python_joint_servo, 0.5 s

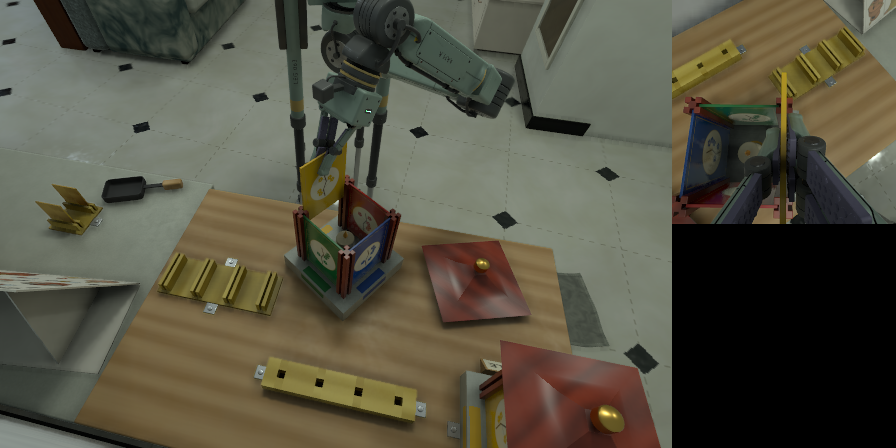R joints -51 88 52 121 82 94 -18, 660 -114 281, 31 -41 -86, -80 -60 -1, 3. Torso joints 618. Base. Camera 1129 -158 724, -60 9 -79, 13 99 2
arm.servo_j([-0.890, 1.533, 0.908, 2.107, 1.424, 1.642, -0.311])
arm.gripper.move(0.003)
torso.move(0.618)
base.move(0.000, 0.000, 0.000)

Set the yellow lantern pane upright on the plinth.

arm.servo_j([-0.958, 1.370, 1.081, 2.240, 1.604, 1.569, -0.290])
arm.gripper.move(0.000)
